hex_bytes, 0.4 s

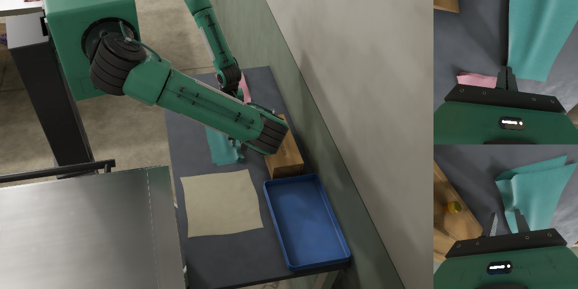R 84 1245 1101, -4 97 24, -98 0 -17, 40. L 43 1246 1250, 0 100 1, -99 1 -16, 2. Base. Camera 2126, 0 75 66, 100 0 0

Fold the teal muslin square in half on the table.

7FA808813800800800A2E800800800800800800FFF800800800
